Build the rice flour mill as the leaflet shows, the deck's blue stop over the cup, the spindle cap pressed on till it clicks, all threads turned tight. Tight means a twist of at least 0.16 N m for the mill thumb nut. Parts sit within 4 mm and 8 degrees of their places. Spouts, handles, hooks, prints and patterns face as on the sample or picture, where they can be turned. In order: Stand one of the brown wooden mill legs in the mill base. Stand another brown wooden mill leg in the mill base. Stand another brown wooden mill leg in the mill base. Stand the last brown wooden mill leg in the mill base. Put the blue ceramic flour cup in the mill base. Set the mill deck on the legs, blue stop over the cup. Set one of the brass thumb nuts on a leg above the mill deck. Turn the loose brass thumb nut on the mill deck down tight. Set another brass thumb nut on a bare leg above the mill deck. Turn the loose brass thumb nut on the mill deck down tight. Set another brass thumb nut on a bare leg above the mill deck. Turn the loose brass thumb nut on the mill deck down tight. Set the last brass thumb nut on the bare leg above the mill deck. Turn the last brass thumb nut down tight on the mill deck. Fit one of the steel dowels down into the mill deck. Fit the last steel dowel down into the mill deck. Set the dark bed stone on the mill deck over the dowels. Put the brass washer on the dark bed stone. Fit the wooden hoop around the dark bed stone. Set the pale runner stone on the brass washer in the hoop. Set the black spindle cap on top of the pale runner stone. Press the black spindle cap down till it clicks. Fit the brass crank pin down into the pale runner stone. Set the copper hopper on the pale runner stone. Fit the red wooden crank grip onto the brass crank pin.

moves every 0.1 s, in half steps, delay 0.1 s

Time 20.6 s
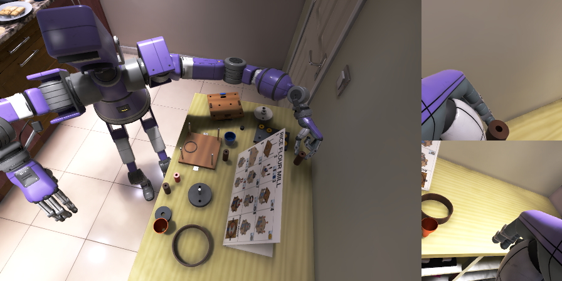C557 R401655303500600500567500426096t515488623i521606624m504606625r487607622e315630338 L588678353461566436415501553011t515472624i515438625m507455563r490457556e530661443

L470390502500518500500
L471390500501520498500e506460466
L471394500501520498500
L470392502500518500500
L468392501500518500500
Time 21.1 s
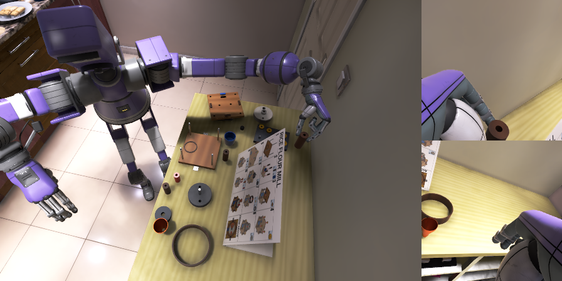C557 R401655303500600500567500426096t515488623i521606624m504606625r487607622e315630338 L580649354451567444425501566011t515472624i515438625m507455563r490457556e531651435

L468388501501518498500
L469390499501520498500
L458400501501520498500
L437416504501518498500
L421446507501516498500
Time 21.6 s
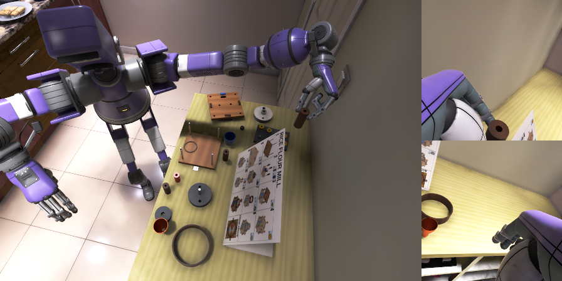C557 R401655303500600500567500426096t515488623i521606624m504606625r487607622e315630338 L568622354443568454438501578011t515472624i515438625m507455563r490457556e527633422

L408474508500518500500e512540539
L396494508502518501500e513544552
L389500508502518501500e510542550
L385500510502520501500e505534542
L385500510499520502500
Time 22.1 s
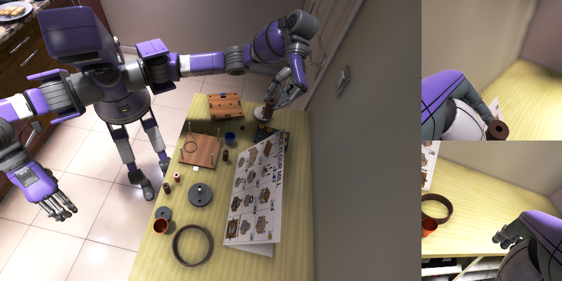C557 R401655303500600500567500426096t515488623i521606624m504606625r487607622e315630338 L544618357438569463449501586011t515472624i515438625m507455563r490457556e530642432

L389502508499520502500
L385502507502520501500
L386500508502520501500
L385500507502520501500
L393500508499518502500
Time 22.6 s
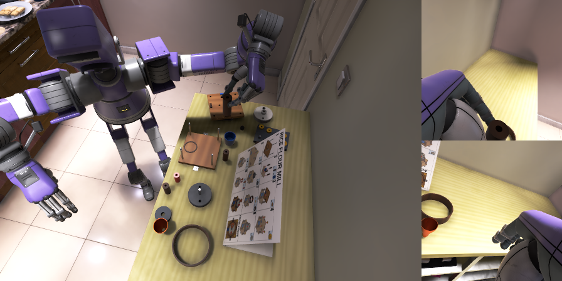C557 R401655303500600500567500426096t515488623i521606624m504606625r487607622e315630338 L514619360433570474465500594011t515472624i515438625m507455563r490457556e530646438

L407500505499516502500e502498501
L427500504502514501500e501498496
L447500503502510501500e500498493
L467502502500506500500e501502496
L484500502
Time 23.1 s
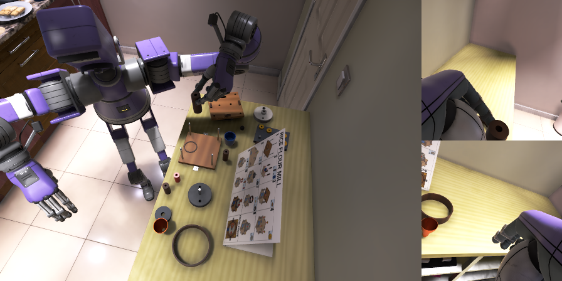C557 R401655303500600500567500426096t515488623i521606624m504606625r487607622e315630338 L494619361431570483476500597011t515472624i515438625m507455563r490457556e530646438

hold
L500498500
Lt502487497
B499499503
B497498511
B495497525
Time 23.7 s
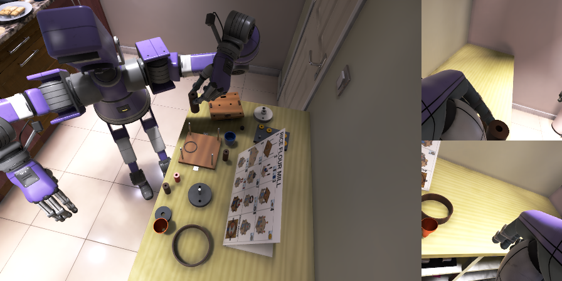C557 R402655303500600500567500426096t515488623i521606624m504606625r487607622e315630338 L493619362431570483476500597011t516472624i515438625m507455563r490457556e530646438

B492494539
B488492552
B486490562
B484490569
B483489575
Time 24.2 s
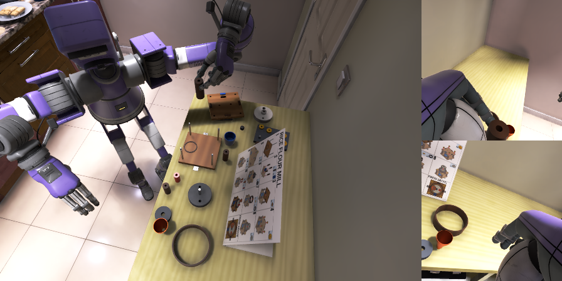C557 R418655308500600500579500439096t515488623i521606624m504606625r487607622e329630326 L497619382435570471459500591011t516472624i515438625m507455563r490457556e519646468

B483488576
B484488575
B484488573
B485489567
B487491560
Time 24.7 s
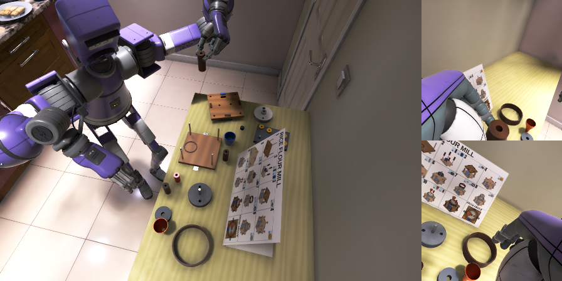C557 R440655322500600500593500463096t515488623i521606624m504606625r487607622e350630315 L497619415445570454436500577011t516472624i515438625m507455563r490457556e494646502

B490493549
B492495537
B495497522
hold
hold
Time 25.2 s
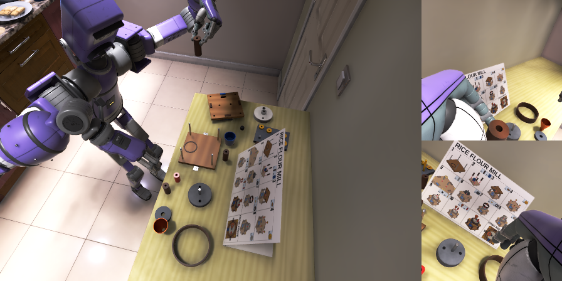C557 R450655331500600500597500476096t515488623i521606624m504606625r487607622e360630312 L493619431452570447426500567011t516472624i515438625m507455563r490457556e482646515

hold
hold
hold
hold
hold
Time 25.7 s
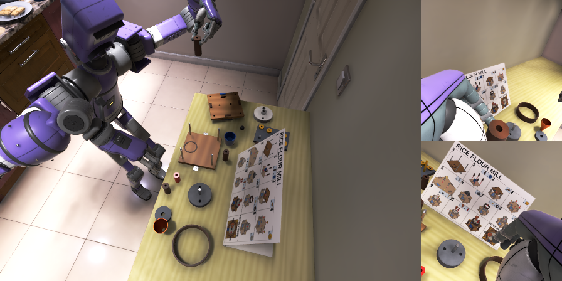C557 R450655331500600500597500476096t515488623i521606624m504606625r487607622e359630312 L493619431452570447426500567011t516472624i515438625m507455563r490457556e482646515

L501502498
L503512495500498500500
L507524490500494500500t500487497
L514542483499490502500
L520558477499486502500
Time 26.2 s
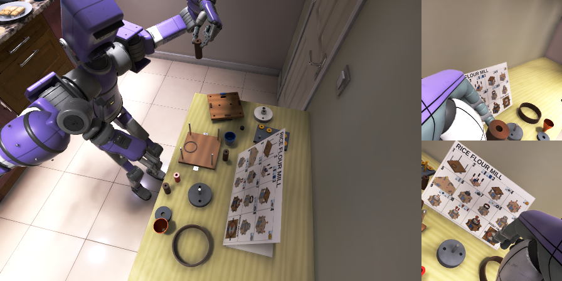C557 R450655331500600500597500476096t515488623i521606624m504606625r487607622e359630312 L494622429453570446424500565011t516472624i515438625m507455563r490457556e481647516

L526574469497482501500
L529584464497480501500
L528592461497478501500
L528592461497478501500
L530594462497478501500
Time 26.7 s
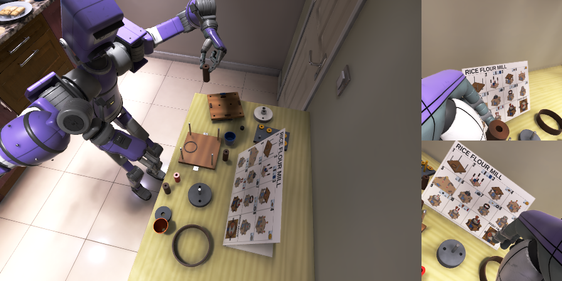C557 R450655331500600500597500476096t515488623i521606624m504606625r487607622e359630312 L502646419464568436413501550011t516472624i515438625m507455563r490457556e476653522

L530594462497478501500
L529594460497478501500
L529592460499478502500
L530592462499478502500e514524483
L526592465497478501500
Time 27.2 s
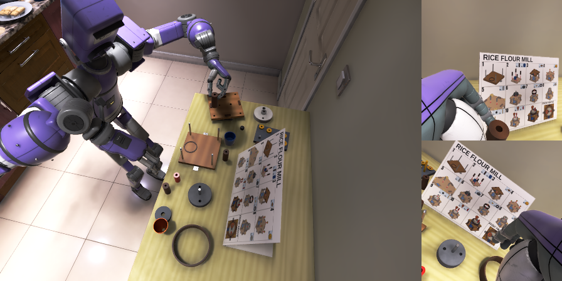C557 R450655331500600500597500476096t515488623i521606624m504606625r487607622e359630312 L511671408476566429405500532011t516472624i515438625m507455563r490457556e478659520

L522582471497480501500
L516570477498484499500
L512552486500490500500
L507536493500494500500
L505518496
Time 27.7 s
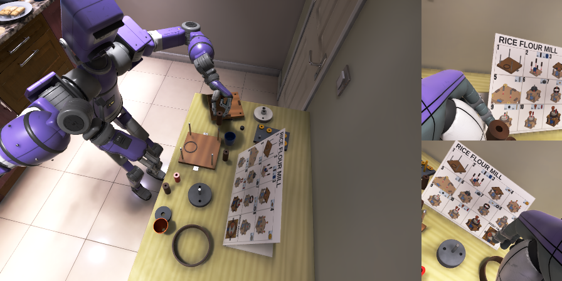C557 R450655331500600500597500476096t515488623i521606624m504606625r487607622e359630312 L515686403484565426402500521011t516472624i515438625m507455563r490457556e480666516

hold
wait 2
L498502499
L498506496
L499508494
L500510493
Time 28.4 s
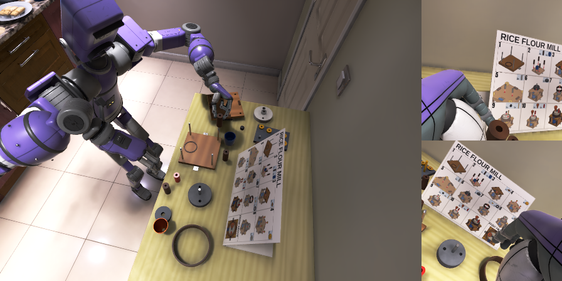C557 R450655331500600500597500476096t515488623i521606624m504606625r487607622e359630312 L515688402485565426402500520011t516472624i515438625m507455563r490457556e480667516

L498510492502500501500
L497510493
L499508494
L499512497
L500512500
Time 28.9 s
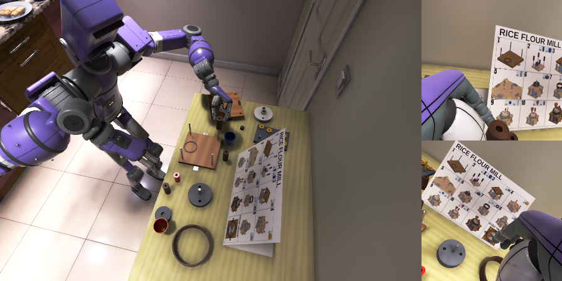C557 R450655331500600500597500476096t515488623i521606624m504606625r487607622e359630312 L515691400485566426402500520011t516472624i515438625m507455563r490457556e481669514

L499512502
L500508500
hold
hold
hold
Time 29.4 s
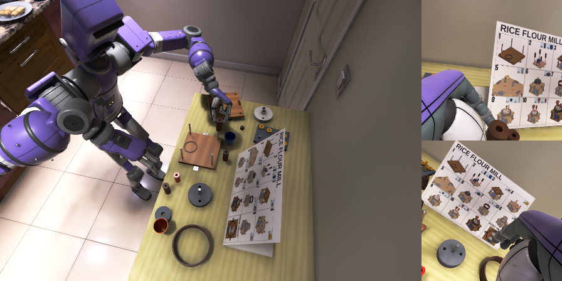C557 R450655331500600500597500476096t515488623i521606624m504606625r487607622e359630312 L515693400485566426402500520011t516472624i515438625m507455563r490457556e480670514

L500510500
L500522500
L500538500
L500548500
L500562500e496518499
L500568500e495522497
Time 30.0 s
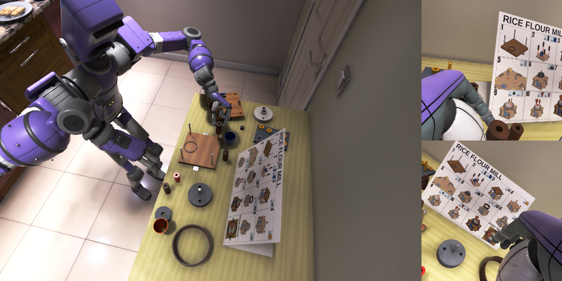C557 R450655331500600500597500476096t515488623i521606624m504606625r487607622e359630312 L514702400484566426402500520011t516472624i515438625m507455563r490457556e479673514

L500562500e495522497
L500546500
L499530502
L500514500
L500506500
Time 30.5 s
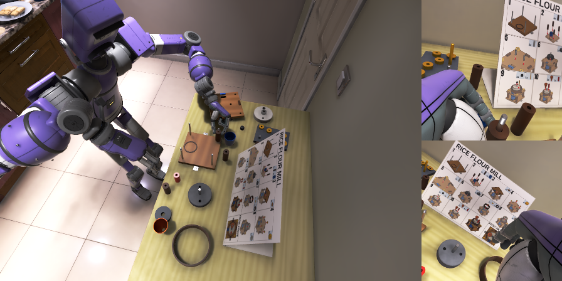C557 R450655331500600500597500476096t515488623i521606624m504606625r487607622e360630312 L514715400484566426402499520011t516472624i515438625m507455563r490457556e478678513

hold
hold
Lt500493499i501505499
Lt499500500i500500501
Lt500501500i500499500
Lt500502500i500499500
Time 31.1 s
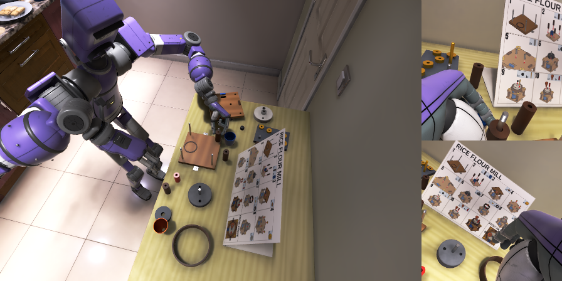C557 R450655331500600500597500476096t515488623i521606624m504606625r487607622e360630312 L514715400485566426402500520013t516473625i515436626m507455563r490457556e478678513

Lt500502500i500498499
Lt500502500i500497500
Lt500503500i500496500m500500501
Lt500501500i500496500m500501505r500502505
Lt499500500m500500506r500503506
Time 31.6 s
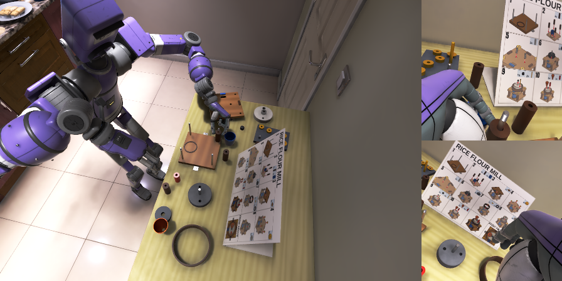C557 R450655331500600500597500476096t515488623i521606624m504606625r487607622e360630312 L514715400485566426402499520017t516476625i516433626m507455563r490457556e478678513

Lm500500506r500502506
Lm500501505r500500505
Lm500501504
Lm500501503r500500503
hold
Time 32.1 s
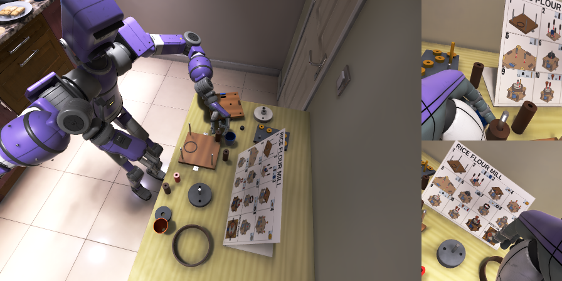C557 R450655331500600500597500476096t515488623i521606624m504606625r487607622e360630312 L514715400485566426402500520018t515476625i516430625m507456572r490460565e478678513

hold
Rm500499500
Ri498500500m500485500r500492501
Ri496500500m500453485r500462496
Ri495500500m501446465r502438471
Rm502461454r502449450
Ri498500500m502484466r503476456
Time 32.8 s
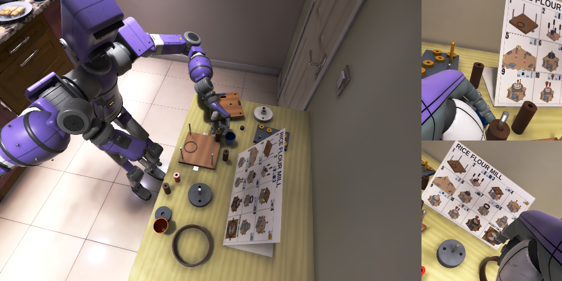C557 R450655331500600500597500476076t515488623i517605624m505552599r488551604e360630312 L514715400485566426402500520018t515476625i516430625m507457574r490460566e478678513

Rr501496475
hold
Rr500500496
R502506501t500505501i500495501 L500492500
R502518501t500511502i500489502 L500480500
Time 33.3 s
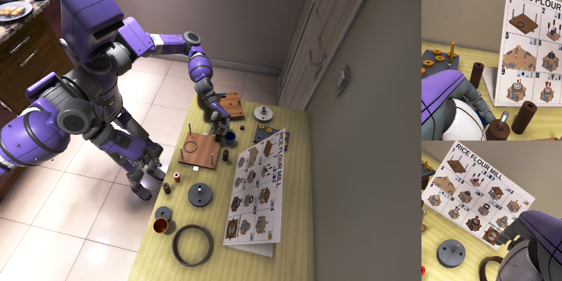C557 R450655331500600500597500476071t515488623i515605624m506543575r490540567e360630312 L514715400484566426402499520018t515476625i516430625m507457574r490460566e478678513

R504534501t500512501i500488501e502520494 L501462503503500499500
R509550501500498500500t500512500i500487500e503526492 L499446504507502497500
R512570501t500510500i500489500 L497432508516506494500
R513586502500498500500t500511500i500488500 L493424514526510491500
R514594504t500512500i500488500 L488420521531512490500
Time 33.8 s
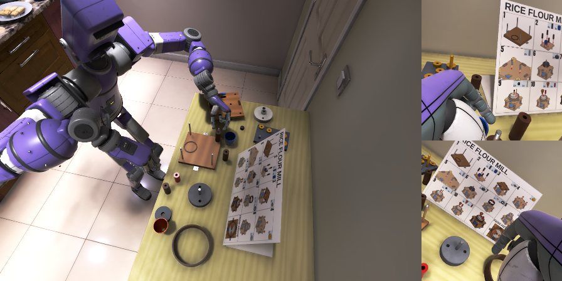C557 R453668331500600500597500477043t515506625i515585625m506543575r490540566e360636310 L514702402485572432403501523018t515476625i516430625m507457574r490460566e481670514

R514598504500498500500t500510500i500495500 L487420527534512489500
R515596503t500498500 L486422532537512488500
R515594503501498498500t501509499i501488498m500500498r500501498 L486426532537512488500
R514590504t500500499i500498500m500500499r500501500 L485424533535512487500
R512578503498498499500t500501500i499500500e514516497 L483424532535514487500e518458476
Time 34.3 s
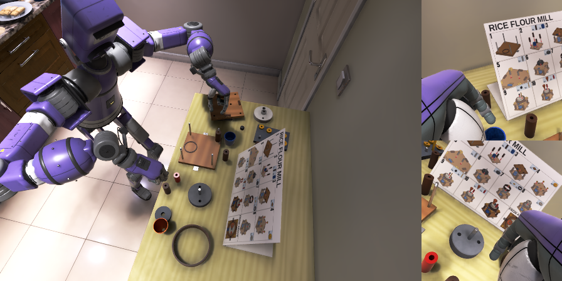C557 R456693332499600501598501478024t516518624i516571625m506543574r490540565e363645308 L511683410488591459406503533018t515476625i516430625m507457574r490460566e485660511

R509560501498498499500t499500500i499504501m500500501r500500501 L483426532535514487500e519456472
R506542502 L485426533537512488500e520456470
R502526501 L487432530533510491500
L488440525528510490500
R500502500 L492456519522508493500
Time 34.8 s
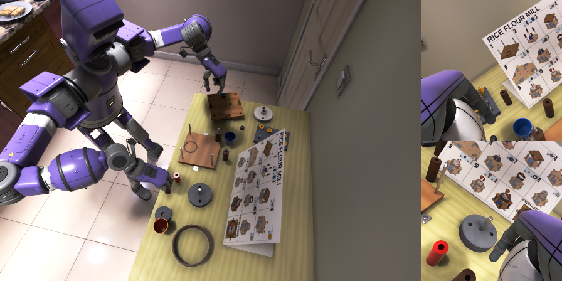C557 R458705333500600500598500480026t515519624i515575626m506543574r490541566e365647308 L507665419495599487410501543018t515476625i516430625m507457574r490460566e488651505

L494470513515504496500
L497482508509502497500
hold
hold
L500500500
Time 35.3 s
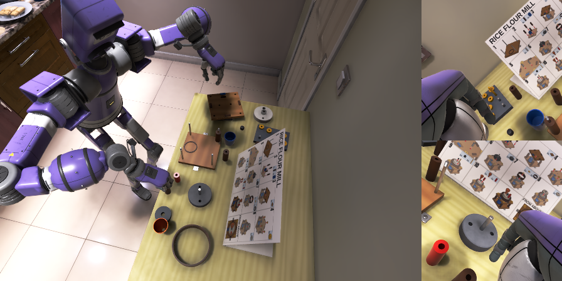C557 R458706333500600500598500479026t515519624i515575626m506543574r490541566e365647308 L506658423500600500412500547018t515476625i516430625m507457574r490460566e490646501

hold
R501504503
R503512507
R505526511500498500500
R506540513
R504546512
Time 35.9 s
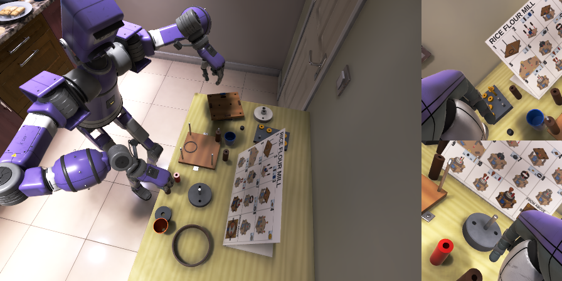C557 R459711335500600500598500480026t515519624i515575626m506543574r490541566e368649308 L506658423500600500412500547018t515476625i516430625m507457574r490460566e490646501

R503544507
R502532501
R500522500
R498512499
hold
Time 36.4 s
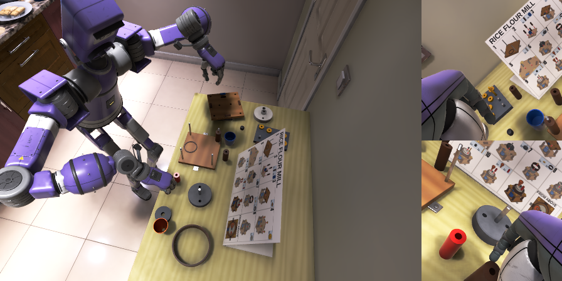C557 R459718335500600500598500480026t515519624i515575626m506543574r490541566e369652308 L506658423500600500412500547018t515476625i516430625m507457574r490460566e490646501

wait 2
Rt500505500i500494500
hold
Rt500505500i500493499
Rt500504500i500493499
Rt500503500i500495500
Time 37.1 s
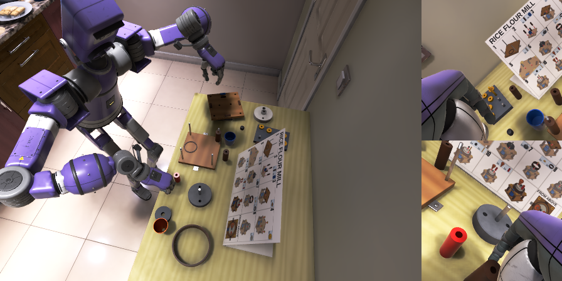C557 R459718335500600500598500480017t515524624i515568625m507543574r490541566e369652308 L506658423500600500412500547018t515476625i516430625m507457574r490460566e490646501

Rt500503500i500496500
Rt500504500i500496500
Rt500501500i500498500
Rt500506498i501493498m500500499r500500498
Rt501510497i502489496m500500497r500500497
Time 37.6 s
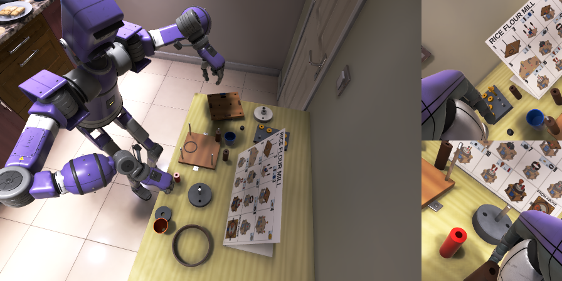C557 R459718335500600500598500480013t515526625i515565626m507543574r490541566e369652308 L506658423500600500412500547018t515476625i516430625m507457574r490460566e490646501

Rt501512497i502488496r500500497
Rt502513497m500500497r500500497
Rm500500497r500500497
Rt501511498i501491498m500500497r500500497
Rt501506499i501495499m500500497r500500497
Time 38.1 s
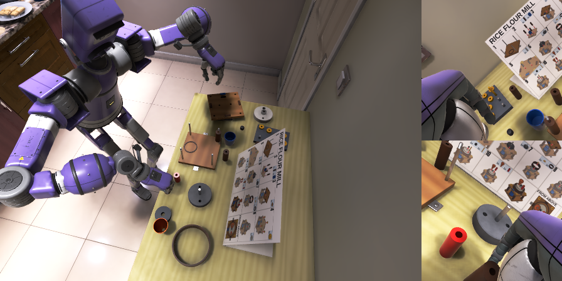C557 R459718335500600500598500480011t515527624i516562625m507543570r490541562e369652308 L506658423500600500412500547018t515476625i516430625m507457574r490460566e490646501

R502492501t501504499i501496499m500500497r500501497
R502480501
R502462504t501505499i500495499m500501498e502476501
R503444507m500501499e497472501
R506426516e502468501
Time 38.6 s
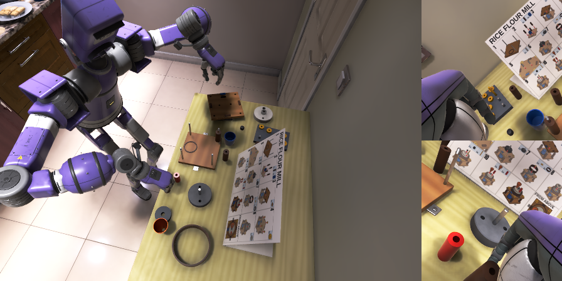C557 R460713336500600500598500480012t515527624i515563625m507544566r490542558e369648308 L506658423500600500412500547018t515476625i516430625m507457574r490460566e490646501

R509412523
R512402529
R512400532
R518414546
R524442564e558454515
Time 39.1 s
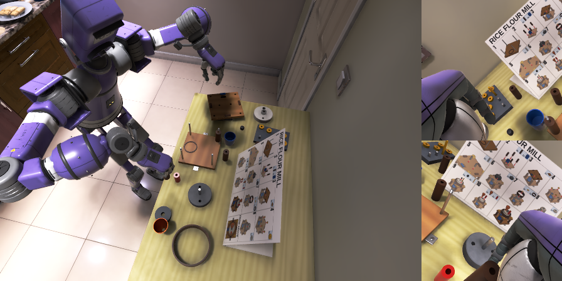C557 R462691342500600500598500480012t515527624i515564625m507544565r490542558e372640309 L506658423500600500412500547018t515476625i516430625m507457574r490460566e490646501

R534468583e578456521 L500500500
R539488593e590464527
R537500592t501506499i501493498e589476528
R530506578t501508499i501492498m500500499r500501500e578484531
R520516557t501509498i501491497r500501499e557492523
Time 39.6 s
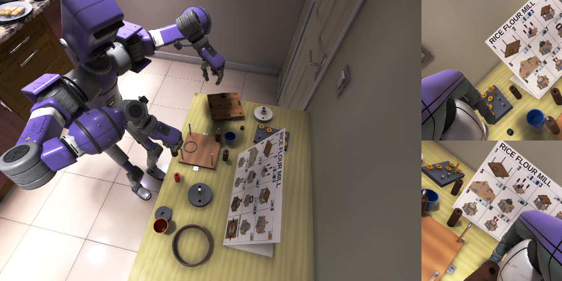C557 R471683365500600500598500480012t515527624i515563625m507544565r490542558e396630316 L506658423500600500412500547018t515476625i516430625m507457574r490460566e490646501

R510524531t501510497m500500498
R505522511t501508498i501493498r500501499
R501512503t501505499i501496499
R500502500m500500501r500500501
Rm500500502r500499501
